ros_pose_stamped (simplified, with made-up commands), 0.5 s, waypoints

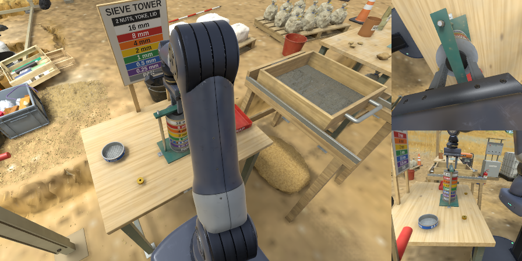R 535 -136 261, -1 0 -100, 100 -4 -1, 46. Base. Camera 7 111 779, 55 -35 -76, -54 -84 0
pose: {position: {x: 0.5350, y: -0.1362, z: 0.2612}, orientation: {x: -0.722, y: -0.692, z: 0.005, w: 0.002}}
gripper: {position: 0.0459}
base: {forward: 0.0000, left: 0.0000, turn_left: 0.000}

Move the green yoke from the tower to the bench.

pose: {position: {x: 0.5347, y: -0.1369, z: 0.2608}, orientation: {x: -0.722, y: -0.692, z: 0.004, w: 0.001}}
gripper: {position: 0.0002}
